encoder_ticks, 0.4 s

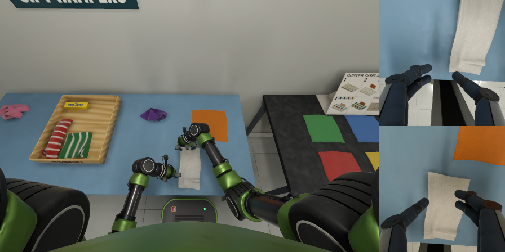R joints -25 5 82 38 -78 97, 455 18 96, 6 -1 -100, 21 -98 3, 48, tips 0 -33 145, 12 32 147, -12 32 146. L joints -9 -28 114 44 -80 92, 284 102 115, 3 -8 -100, -1 -100 8, 38, tips 0 28 146, 12 -27 147, -12 -27 147. Torso joints 801. Base. Head 0 60. Camera 98 1 990, 50 0 -87, 0 -100 0
1767,2109,2985,2477,1162,3147,48,0,-33,145,12,32,147,-12,32,146,1943,1735,3342,2553,1139,3095,38,0,28,146,12,-27,147,-12,-27,147,801,0,0,2048,2047,2734

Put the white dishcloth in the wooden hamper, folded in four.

1842,2064,3039,2517,1062,2982,52,0,-35,145,12,34,147,-12,34,146,2100,1784,3352,2533,1003,3012,39,0,29,146,12,-28,147,-12,-28,147,801,0,0,2048,2047,2733
